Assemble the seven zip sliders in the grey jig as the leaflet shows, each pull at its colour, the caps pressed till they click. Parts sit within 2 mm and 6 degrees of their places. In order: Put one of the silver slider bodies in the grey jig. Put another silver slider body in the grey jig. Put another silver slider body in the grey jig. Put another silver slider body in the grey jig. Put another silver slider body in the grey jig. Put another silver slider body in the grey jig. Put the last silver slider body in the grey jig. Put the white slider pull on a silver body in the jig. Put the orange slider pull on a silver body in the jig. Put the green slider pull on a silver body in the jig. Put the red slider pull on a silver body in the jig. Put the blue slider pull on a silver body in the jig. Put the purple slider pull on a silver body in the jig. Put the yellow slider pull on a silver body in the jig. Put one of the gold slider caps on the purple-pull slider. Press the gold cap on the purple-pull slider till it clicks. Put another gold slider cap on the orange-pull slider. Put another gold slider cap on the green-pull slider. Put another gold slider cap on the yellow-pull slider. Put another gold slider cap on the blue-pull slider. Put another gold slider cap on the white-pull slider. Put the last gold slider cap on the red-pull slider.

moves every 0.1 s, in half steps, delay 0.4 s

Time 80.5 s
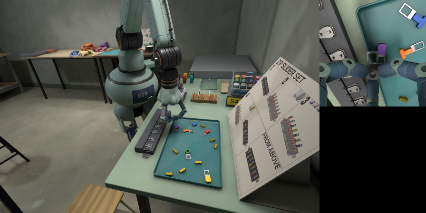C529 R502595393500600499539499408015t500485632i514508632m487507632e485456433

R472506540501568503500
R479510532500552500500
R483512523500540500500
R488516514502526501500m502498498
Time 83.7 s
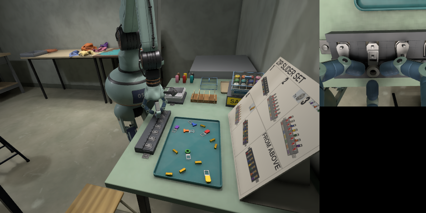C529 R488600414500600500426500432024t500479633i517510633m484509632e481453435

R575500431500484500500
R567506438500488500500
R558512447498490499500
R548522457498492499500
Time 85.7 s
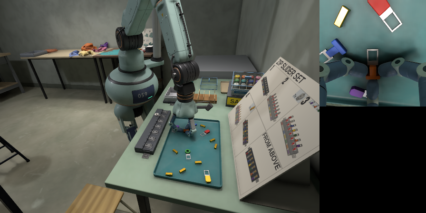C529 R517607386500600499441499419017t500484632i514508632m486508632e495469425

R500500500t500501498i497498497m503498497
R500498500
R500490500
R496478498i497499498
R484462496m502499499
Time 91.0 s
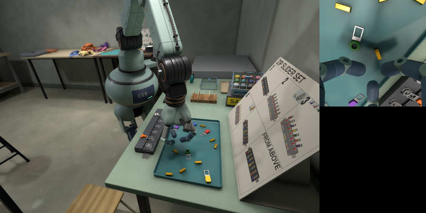C529 R508597360499600500405499530024t500480633i517510632m483510632e487473418

hold
hold
hold
R500508500500502500500
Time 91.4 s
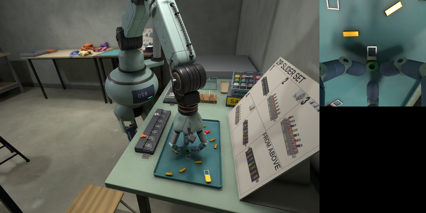C529 R515602357499600500414499552024t500480633i517510632m483510632e491480415

R500516500
R500518500
R500514500t500505500i496498500m504497500
R500510500
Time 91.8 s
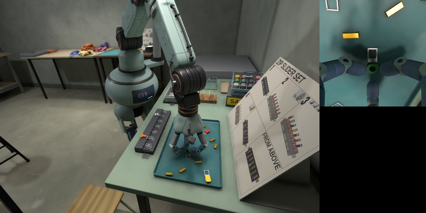C529 R515603357500600499415500552024t500480633i517510632m483510632e491480415

Rt500505500i496498500
Rt500504500i496497500m504498500
Rt500500499i498499499m502499499
Rt500501498i496498497m504498497
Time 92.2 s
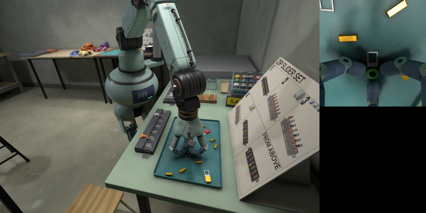C529 R515607357499600499415500553022t500481633i517510632m484510632e491482414

hold
Ri497498498m503499498
R500498500
R500490500m502499499
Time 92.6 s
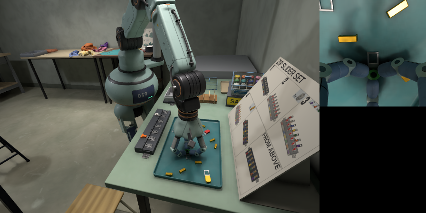C529 R515607357500600499415500553015t500485633i514508633m487507633e492483414

R499480502501498498500
R492468507501490498500
R481458515500478500500
R463458528502460501500
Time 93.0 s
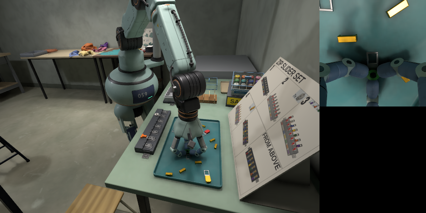C529 R515607357499600499415500553014t500485632i514508632m487507632e492483414

R446462541502444501500
R431476554500426500500
R419488563500414500500
R419496563502414501500
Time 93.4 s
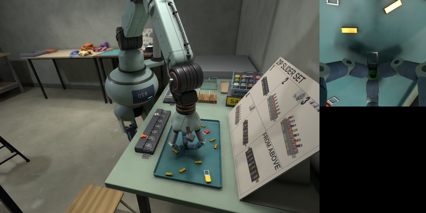C529 R513601358500600499411500546015t500485632i514508632m487507632e490477416

R422500561502420501500
R431504552502430501500
R442506544502440501500
R453512536502452501500
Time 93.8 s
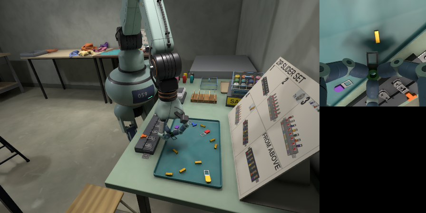C529 R499595369500600499400500495015t500485632i514508632m487507632e482465422

R465516527502464501500
R481518515502480501500
R493518505
R497512501499498502500
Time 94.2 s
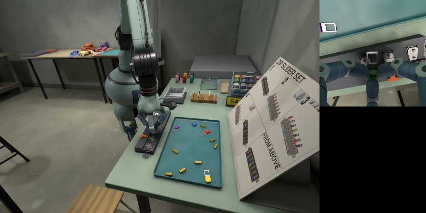C529 R485595380500600500414500449015t500485632i514508632m487507632e475459426

hold
hold
R503502499500504500500
R503506499500506500500
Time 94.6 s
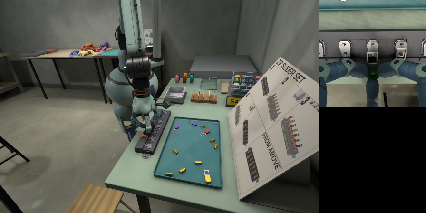C529 R479599385500600500427500431015t500485632i514508632m487507632e474459425

R503510499500504500500
R500510500
R500506500
R500504500t500501500i498499499m501499499
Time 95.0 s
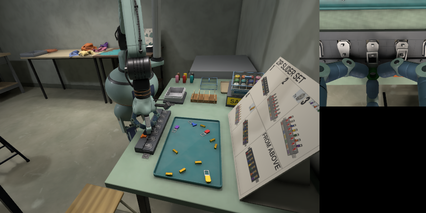C529 R479600385499600500427499431015t500485632i514508632m487507632e474460424

Ri499500500
Rt500499500i501501500m499501500
Rt500497500i503501500m498501500
Rm498501500
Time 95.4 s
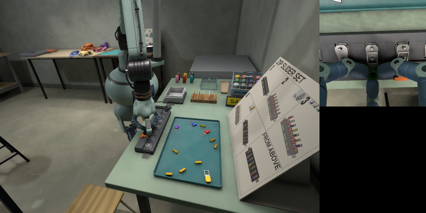C529 R479602385499600500426500433015t500485632i514508632m487507632e474461423

Ri502501501
hold
Rt500498501
Ri502501502
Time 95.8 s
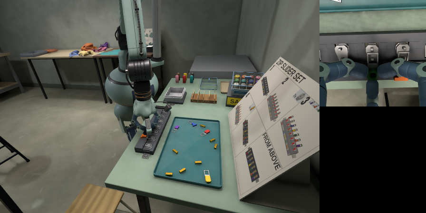C529 R479602385500600500426500433016t500484631i514508631m486508632e474461423

hold
Ri502502502
R500500500t500497502i504502502m499501500
R500490500
R502480501500498500500i504502502
R509478500500480500500t500500499i501501500m499501500
R521482500500458500500t500501499i499500499
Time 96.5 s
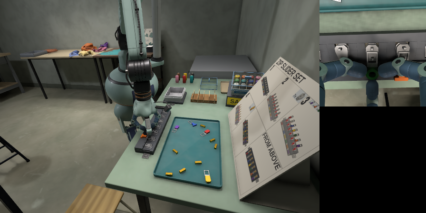C529 R479602385500600500426500433019t500482631i515508631m484508632e474461423

R530488498500438500500
R538492497500426500500
R547494498501412498500i499500500
R550496500503402499500
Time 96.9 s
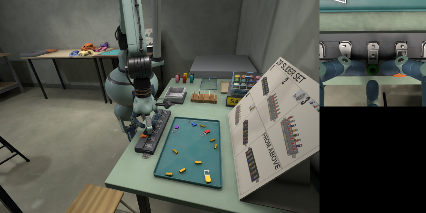C529 R480598385500600500430499429025t500479633i519510633m484509632e474459426

R550496500500398500500
R551498498500396500500
R553500499500398500500
R553500499501396498500
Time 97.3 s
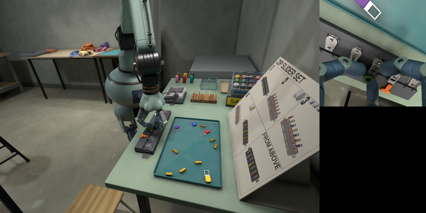C529 R487596385500600499469499405024t500480632i518510632m483510632e478458427

R553500499501398498500
R555500500500396500500
R553500499500396500500
R551500498500396500500
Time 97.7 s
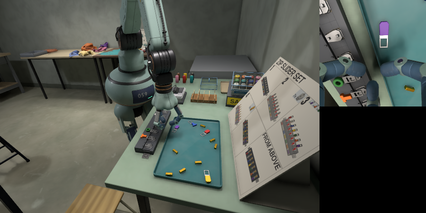C529 R498596384499600500545500411024t500480632i517510632m483510632e484459428

R551502498500398500500
R555502500501396498500
R555502500501396498500
R553504499500398500500
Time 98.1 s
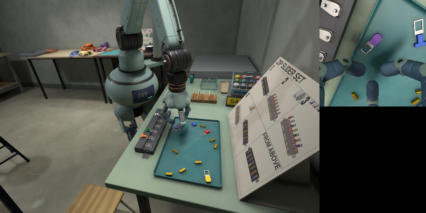C529 R511596384500600500598500478024t500480632i517510632m483510632e489462429

R551506498500400500500
R547508498500408500500
R541512499501418498500
R537514499501428498500
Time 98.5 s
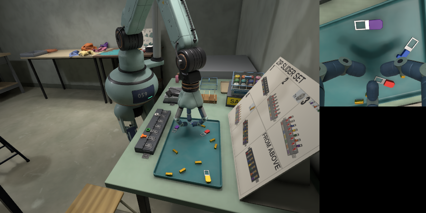C529 R521596384500600500590500544024t500480632i517510632m483510632e495464429

R530516498498440499500
R523518499498454499500
R516520500500468500500
R511518501500480500500
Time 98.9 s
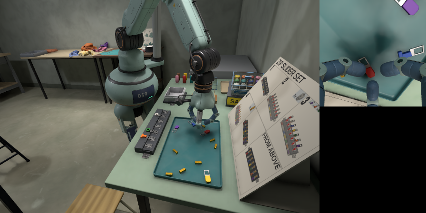C529 R533598383499600500531500595024t500480632i517510632m483510632e500469429

R506512501501490498500
hold
R498500499498500499500
hold
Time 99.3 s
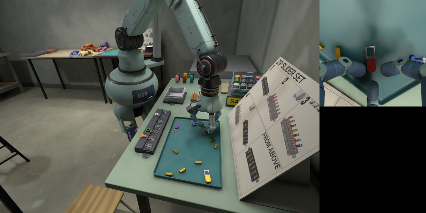C529 R538602383499600500495500600024t500480632i517510632m483510632e504473428

hold
R500508500
R500516500
R501518498
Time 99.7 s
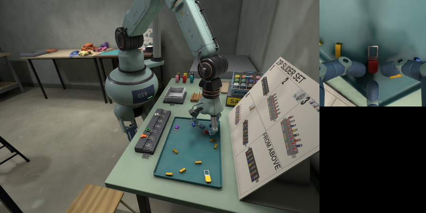C529 R539603383500600500490500599024t500480632i517510632m483510632e505474427

R500514500t500504500i496497500m504498500
R500510500
Rm504498500
R500502500t500503500i496498500m504498500
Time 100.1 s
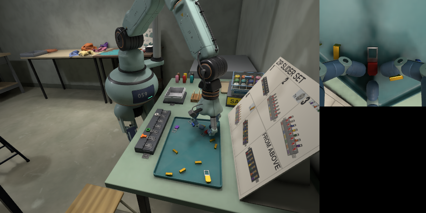C529 R539605383500600499490501599024t500480632i517510632m483510632e505475427

Rt500499500i501500500m502499500
Rt500501499i498498498m502499498
Ri496498497m503498497
R500500500t500503499i496498498m503498498
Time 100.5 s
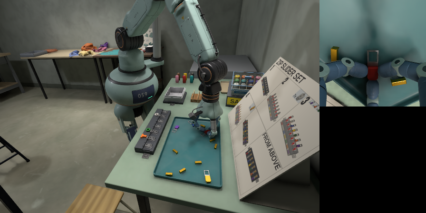C529 R539607383500600499490501599016t500484632i514508632m486508632e505477426

R500496500500502500500
R499488502m502499499
R496480503500506500500
R489470508500524500500i497497498
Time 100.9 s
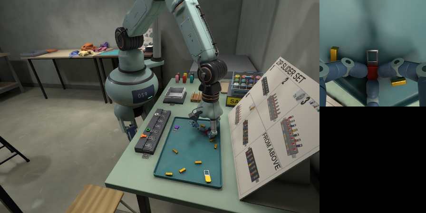C529 R539607383500600499490501599015t500483632i514508632m488507632e506477426

R483466516500542500500
R474466523500562500500
R468472526502576501500
R462478529502588501500
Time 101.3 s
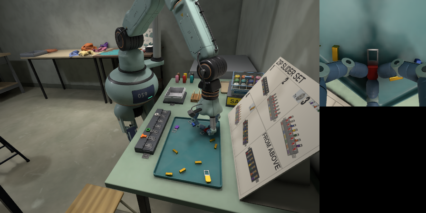C529 R539605383500600499492501600014t500484632i513508632m488507632e505475427

R457484534500598500500
R453490536500604500500
R452494538502606501500t500503498i498496498m501499500
R456496535502604501500
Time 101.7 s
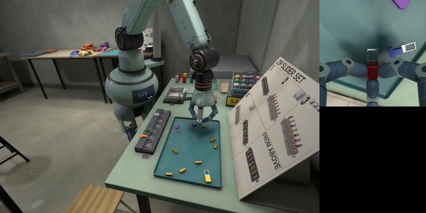C529 R534598388500600499536501593014t500484632i513508632m488507632e501467431

R456498535500604500500
R455500537500604500500
R453498536502604501500
R453500536502606501500
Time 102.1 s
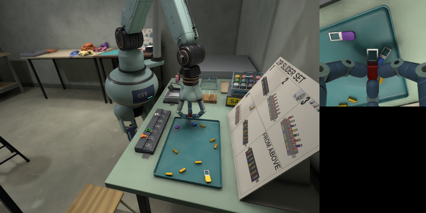C529 R523595397500600499594500533015t500484632i513508632m488507632e496460435

R456500535502604501500
R456500535500606500500
R456500535500606500500
R456502535502604501500
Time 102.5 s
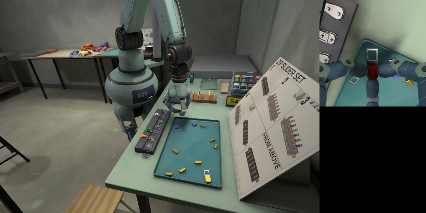C529 R514595404500600499594500465015t500484632i514508632m488507632e492455438

R456502535501602503500
R458504532499598502500
R463504530500590500500
R468506526500580500500
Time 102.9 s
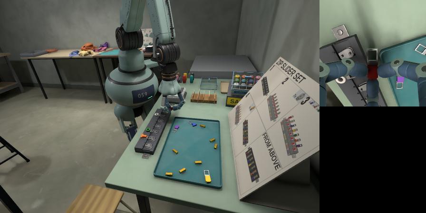C529 R504595412500600500541500409015t500484632i514508632m488507632e488452440

R473506522500568500500
R476508519500556500500
R481510515499544502500
R488514510501526503500
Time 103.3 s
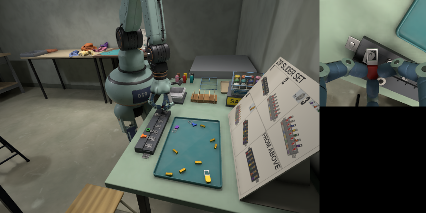C529 R494596420500600500462500408015t500484632i514508632m488507632e484450441

R495516504500510500500
R498510499500502500500
R500504500
R500500500500500500500
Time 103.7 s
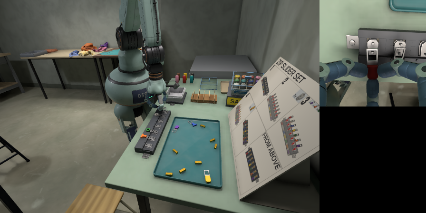C529 R490598423500600500431500427015t500484632i514508632m488507632e483450440

Rm501500500
R500500500
hold
R500504500500502500500
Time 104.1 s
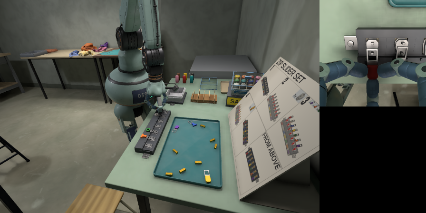C529 R489600423499600500428500431015t500484632i514508632m488507632e484451438

R500506500
R500508500
R500508500
R500506500
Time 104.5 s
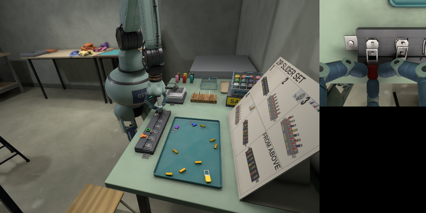C529 R489600424499600500428500431015t500484632i514508632m488507632e484451438

R499504502t500502498i498497499m500499500
Rt500501500i499499500
Rt500499500i501501500m499501500
Rt500497500i503502500m497502500
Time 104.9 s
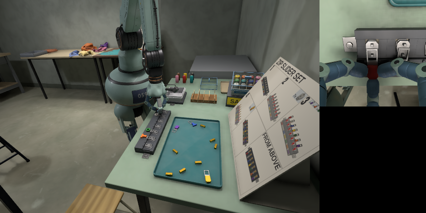C529 R489602423499600500427500431015t500484632i514508632m488507632e485453437

hold
Ri502501500m497502500
hold
hold
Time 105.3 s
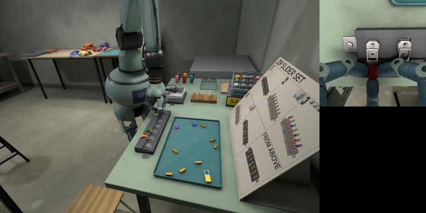C529 R489602424499600500427500431016t500483633i514508633m487507633e485453436

hold
R500488500t500499500i501500500m499500500
R505476498
R523472487
R546478470499498502500
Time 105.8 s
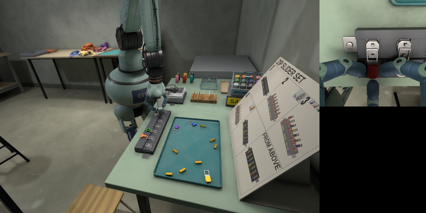C529 R489602424499600500427500431022t500481632i516510633m484510633e485453436

R570486454
R587494442
R598498435500504500500
R600502436500506500500
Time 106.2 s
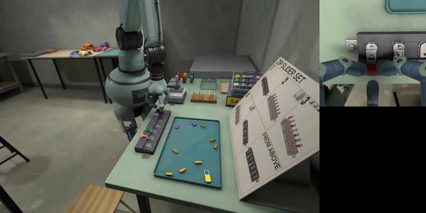C529 R493597422499600500427499431023t500480632i517510633m483510633e484450440

R596506440501506498500
R583510447499504497500
R567518456498504499500
R548526469498504499500
